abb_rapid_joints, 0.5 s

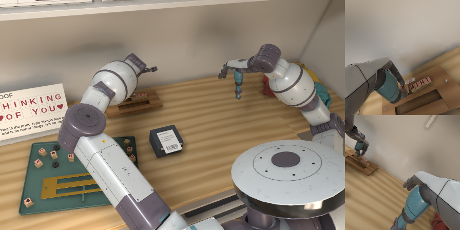R joints 107 55 -40 117 -116 102 -135, 721 -282 245, 0 0 -100, 100 0 0, 119, tips 21 -14 152, 30 130 154, 6 130 155. L joints 142 25 -114 73 81 -58 57, 978 109 78, -8 0 -100, -99 -8 8, 4, tips 22 -41 153, 24 -74 154, 9 -55 79. Torso joints 274. Base. Camera -14 418 1018, 60 -35 -72, -39 -91 12
T_ROB_R: MoveAbsJ [107.1,55.0,-39.9,116.6,-116.2,101.8,-134.7], vmax, fine, tool0;
T_ROB_R: g_MoveTo 119.0;
T_ROB_R: Set_thumb [21.3,-13.6,151.9];
T_ROB_R: Set_index [30.0,129.6,153.6];
T_ROB_R: Set_middle [5.7,130.3,154.5];
T_ROB_L: MoveAbsJ [142.0,25.5,-113.9,72.6,81.3,-58.3,56.9], vmax, fine, tool0;
T_ROB_L: g_MoveTo 3.8;
T_ROB_L: Set_thumb [21.6,-40.5,152.8];
T_ROB_L: Set_index [23.9,-74.1,154.5];
T_ROB_L: Set_middle [9.1,-55.3,78.9];
Set_torso [274.0];
Set_base [0.0,0.0,0.0];

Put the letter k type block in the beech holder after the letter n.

T_ROB_L: MoveAbsJ [141.6,25.4,-114.1,72.7,80.8,-58.3,57.5], vmax, fine, tool0;
T_ROB_L: g_MoveTo 0.0;
T_ROB_L: Set_thumb [23.5,-56.0,147.8];
T_ROB_L: Set_index [26.4,-59.1,149.5];
T_ROB_L: Set_middle [9.1,-55.4,78.9];
Set_base [-0.2,0.0,0.0];
